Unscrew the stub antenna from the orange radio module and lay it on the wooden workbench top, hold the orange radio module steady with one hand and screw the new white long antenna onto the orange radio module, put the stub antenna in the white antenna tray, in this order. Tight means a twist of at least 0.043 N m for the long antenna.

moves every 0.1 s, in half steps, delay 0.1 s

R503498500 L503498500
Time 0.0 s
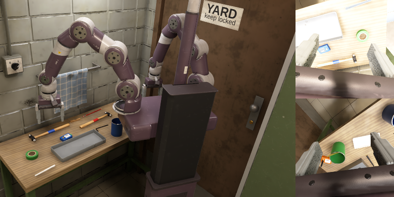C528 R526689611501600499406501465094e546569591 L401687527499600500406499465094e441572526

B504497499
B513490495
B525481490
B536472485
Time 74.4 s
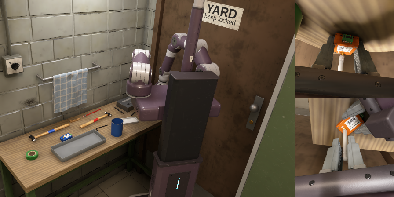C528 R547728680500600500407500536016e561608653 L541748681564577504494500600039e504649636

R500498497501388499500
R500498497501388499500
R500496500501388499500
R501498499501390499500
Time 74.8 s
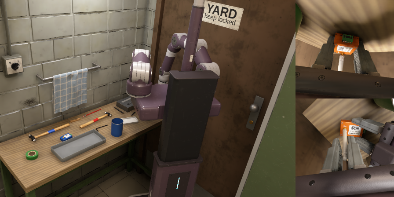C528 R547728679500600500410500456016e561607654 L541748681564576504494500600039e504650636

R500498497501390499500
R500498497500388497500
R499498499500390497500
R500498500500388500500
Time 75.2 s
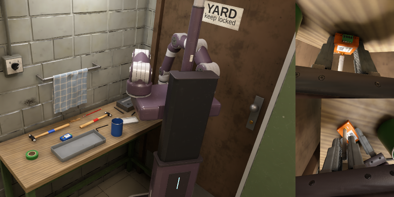C528 R547728680500600500471500404016e561607654 L541748681564577504494500600039e504650636

R501498499500398500500
R501498499500434500500
R500498497
hold
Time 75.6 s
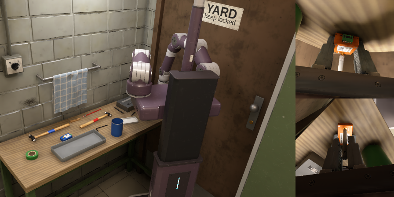C528 R547728680500600500529500404016e561607654 L541748681564577504494500600039e504650636

R500498497501500499500
hold
hold
R501498499500512500490
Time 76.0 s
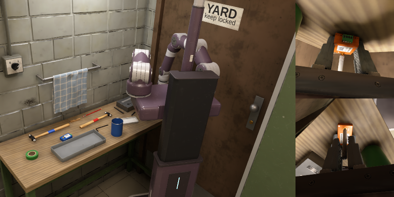C528 R547728680500600500530500404016e561607654 L541748681564577504494500600039e504650636

R501498499500528500500
R501498499500562503500
R500498497501592501500
R500498497500608500500
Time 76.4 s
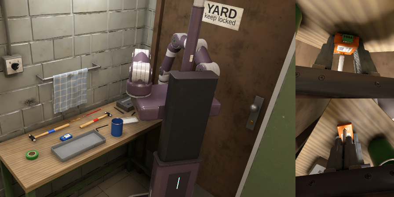C528 R547728680500600500497500400007e561607654 L541748681564577504494500600039e504649636

R500498497499612501500
R500498500500612503500
R501498499501612501500
R501498499501610501500
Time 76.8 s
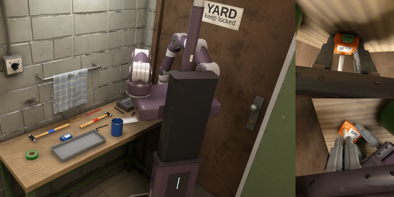C528 R547728680500600500426500433007e561607654 L541748681564577504494500600039e504649636

R500498497501612501500
R499498499501612501500
R499498499501610501500
R501498499501610501500
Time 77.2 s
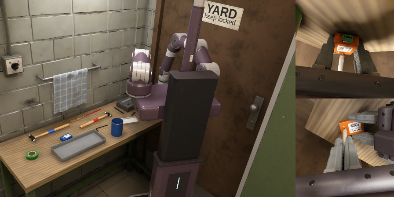C528 R547728679501600500400501509007e561607654 L541748681564577504494499600039e504649636

R501498499501612501500
R501498499501610501500
R500498497501612501500
R499498499501612501500
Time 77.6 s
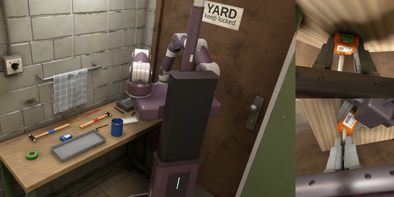C528 R547728679500600499438501578007e561607654 L541748681564576504494500600039e504650636

R500498500501612501500
R501498499501610501500
R501498499501610501500
R500498497500612500500
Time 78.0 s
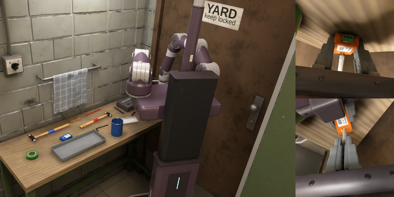C528 R547728680500600500515500599007e562607654 L541748681564577504494500600039e504649636

R499498499500604500500
R499498499501566501500
R501498499501526501500
hold
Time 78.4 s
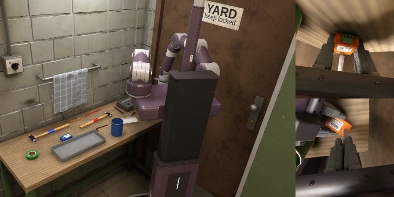C528 R547728680500600500568500573007e561608654 L541748681564577504494500600039e504650636

hold
R499498499501488499509
R499498499501470499500
R499498499501438501500
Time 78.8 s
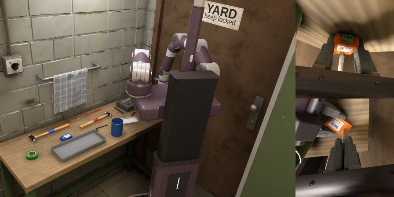C528 R547728680500600500564500577016e561608654 L541748681564577504494500600039e504649636

R501498499500408500500
R503498497501392499500
R500498497501388499500
R500498497500388500500
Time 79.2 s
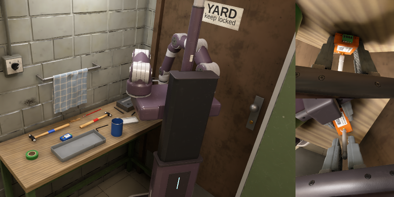C528 R547728680500600500502500600016e561607654 L541748681564577504494500600039e504650636

R501498499500390500500
R501498499501390499500
R500498497501390499500
R500498497500390500500
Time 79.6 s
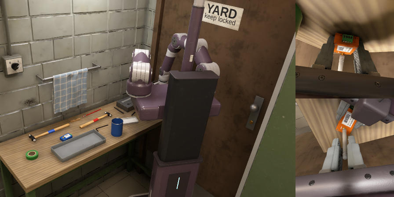C528 R547728680500600500429500570016e562607653 L541748681564577504494500600039e504650636

R500498497500390500500
R501498499501388499500
R501498499501388499500
R499498499501388499500
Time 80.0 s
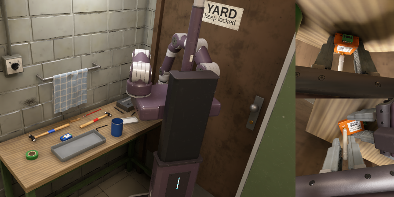C528 R547728680500600500400500497016e562607653 L541748681564577504494500600039e504650636

R499498499501388499500
R500498497500390497500
R501498499500390497500
R501498499501388499500
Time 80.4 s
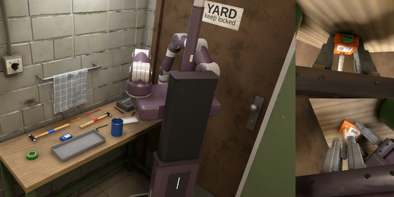C528 R547728680500600500434500425016e562607653 L541748681564577504494500600039e504650636

R500500497500388500500
R500498497500388500500
R501498499501396499500
R501498499501434499500
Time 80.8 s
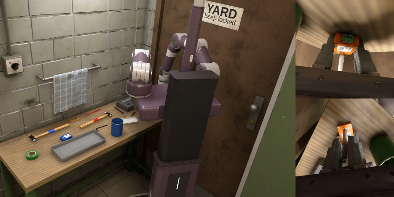C528 R547728680500600500510500400016e562608653 L541748681564577504494500600039e504650636

hold
R500498497500496500500
hold
hold
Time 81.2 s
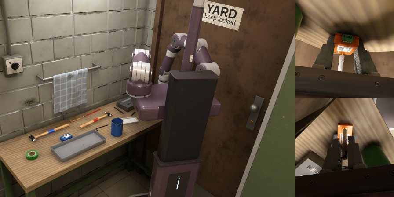C528 R547728680500600500530500404016e562608653 L541748681564577504494500600039e504650636

R501498499500512500490
R500498497500528500500
R500498497500562500500
R499498499501594501500
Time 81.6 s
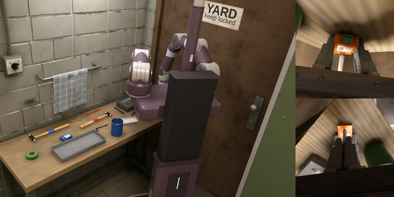C528 R547728679500600500515500401007e562608653 L541748681564577504494500600039e504649636

R499498499501608501500
R500498500500610503500
R501498499500612503500
R501498499501612501500
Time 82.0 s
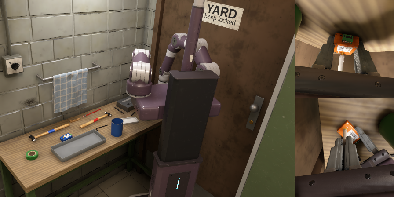C528 R547728680500600500441500419007e562608653 L541748681564577504494500600039e504649636

R499498499501612501500
R499498499500612503500
R499498499500612503500
R500498500501610501500
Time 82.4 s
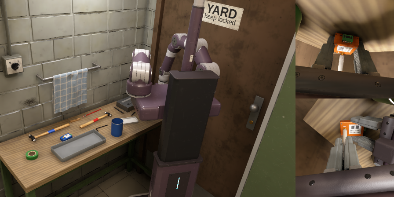C528 R547728679500600500401500488007e562608653 L541748681564577504494500600039e504649636

R500498500501612501500
R501498499501612501500
R501498499501612501500
R501498499501610501500
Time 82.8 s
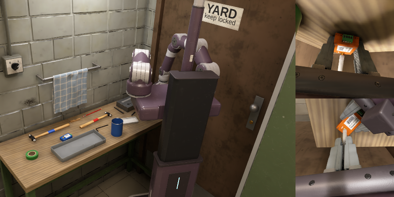C528 R547728679500600500424500565007e562608653 L541748681564577504494500600039e504649636

R500498500501612501500
R499498499501612501500
R500498497501610501500
R501498499501612501500
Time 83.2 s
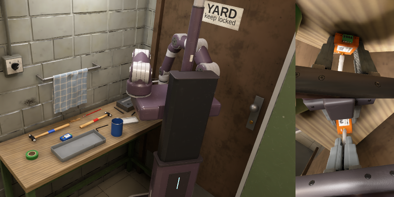C528 R547728680500600500495500600007e562608653 L541748681564577504494500600039e504649636

R501498499500610500500
R501498499500604500500
R500498497501566501500
R500498497501524501500
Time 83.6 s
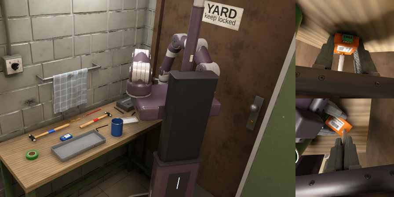C528 R547728680500600499565500576007e562608653 L541748681564577504494500600039e504649636

L500498497500500500500
hold
R501498499500498500509
R500498500500490500500
R500498500503474500500
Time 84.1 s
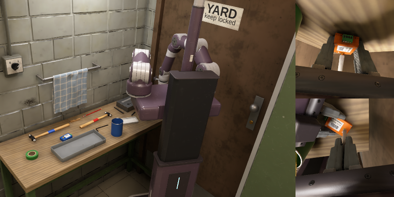C528 R547728679500600499568500573016e562608653 L541748681564577504494500600039e504649636

R500498497503438500500 L500498500
R500498497500406500500
R500498497500392500500
R501498499501388499500
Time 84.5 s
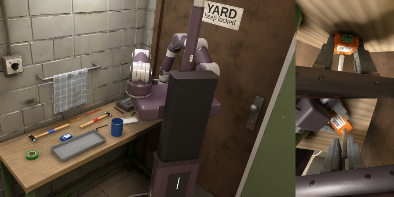C528 R547728679500600500533500594016e562608653 L541748681564577504494500600039e504650636

R501498499501388499500
R500498497501388499500
R500498497500390500500
R500498497499390499500
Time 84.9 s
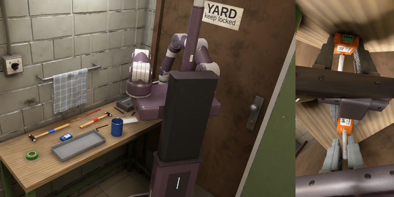C528 R547728680500600501453499588016e562608653 L541748681564577504494500600039e504650636

R501498499500390497500
R501498499501388499500
R500498497500388500500
R500498497500388500500
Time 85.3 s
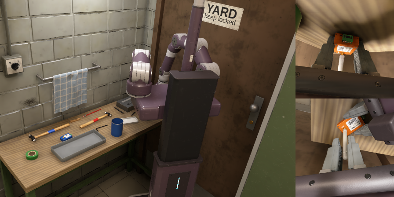C528 R547728680500600500404500527016e562608653 L541748681564577504494500600039e504650636

R500498500501390499500
R500498500501388499500
R500500497501388499500
R500500497501388499500
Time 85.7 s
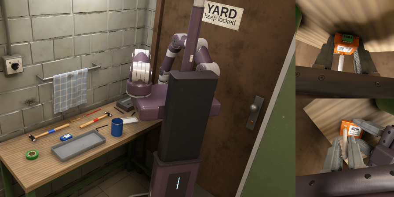C528 R547728680500600500415500448016e562608653 L541748681564577504494500600039e504650636

R500498497501388499500
R501496499500390500500
R501498499500390500500
R501498499501396499500
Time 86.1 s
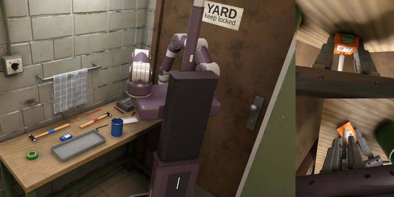C528 R547728680500600500480500402016e562608653 L541748681564577504494500600039e504650636

R500498497501434499500
R500498497501474499500
hold
hold
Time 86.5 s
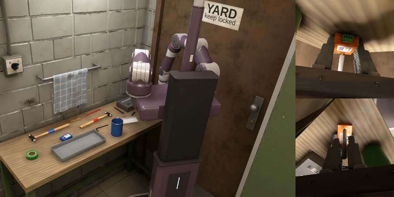C528 R547728680500600500530500405016e562608653 L541748681564577504494500600039e504650636

R500498497500512500490
R500498497500528500500
R501498499499562501500
R501498499499594501500
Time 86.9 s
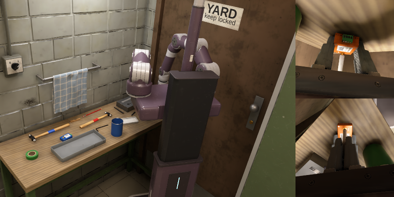C528 R547728680500600500521500402007e562608653 L541748681564577504494500600039e504650636

R500498497500608500500
R500498497500612500500 L500498497
R500498497500612503500
R501498499500612503500
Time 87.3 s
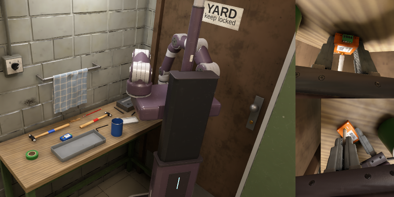C528 R547728680501600500449500414007e562608653 L541748681564577504494500600039e504650636

R501498499500612500500
R500498500500610500500
R499498499501612501500
R500498497501612501500
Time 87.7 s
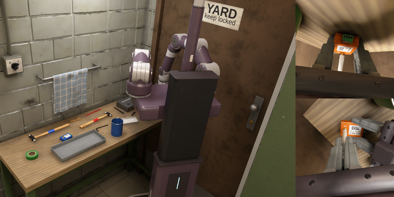C528 R547728680500600499402500478007e562608653 L541748681564577504494500600039e504649636

R500498497501612501500
R501498499501610501500
R501498499501612501500
R500498500501612501500
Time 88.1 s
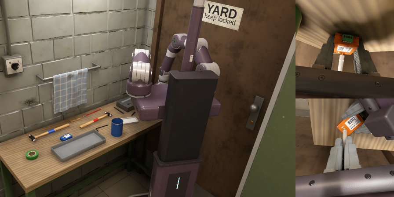C528 R547728679500600500417500556007e562608653 L541748681564577504494499600039e504649636

R500498500500612500500
R500498497500610500500
R500498497501610501500
R501498499501610501500
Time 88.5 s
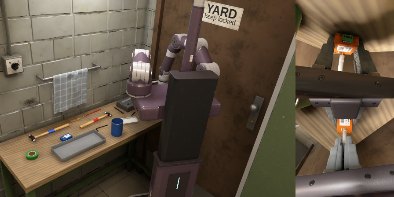C528 R547728680500600499485501599007e562608653 L541748681564577504494500600039e504650636

R501498499501612501500
R501498499500604500500
R499498499500566500500
hold
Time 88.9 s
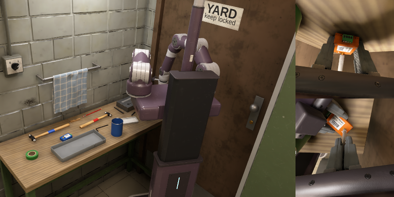C528 R547728679500600500560500580007e562608653 L541748681564577504494500600039e504649636

hold
R501498499501500501500
hold
hold
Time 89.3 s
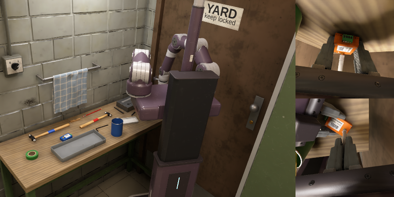C528 R547728680500600500568500573007e562608653 L541748681564577504494500600039e504649636

R500498497501488499509
R499498499501472499500
R499498499500440500500
R501498499500408500500
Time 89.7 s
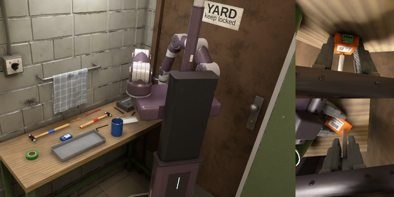C528 R547728680500600500561500579016e562608653 L541748681564577504494500600039e504649636

R501498499501392499500
R500498497501390499500
R500498497500388500500
R501498499500390500500
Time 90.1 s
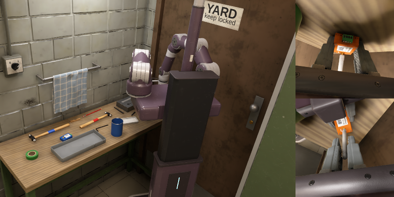C528 R547728680500600500493500600016e562608653 L541748681564577504494500600039e504649636

R501498499500390500500
R500498497501388499500
R500498497501388499500
R500498497501388499500
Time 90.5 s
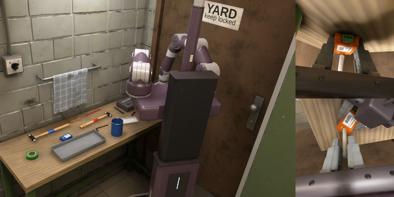C528 R547728680500600500422500563016e562608653 L541748681564577504494500600039e504649636

R501498499500390500500
R501498499499388499500
R500498497500390497500
R500498497501390499500
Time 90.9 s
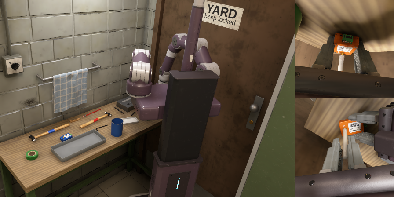C528 R547728680500600500401500486016e562608653 L541748681564577504494500600039e504649636

R500498497501388499500
R501500499500388500500
R501500499500388500500
R500498500501388499500
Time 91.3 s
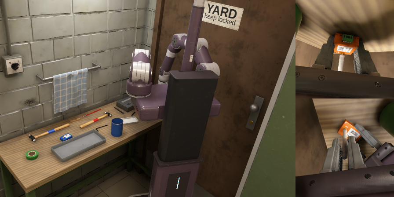C528 R547728679500600500442500419016e562608653 L541748681564577504494500600039e504649636

R499498499501390499500
R500498497501398499500
R500498497500436500500
R500498497500476500500
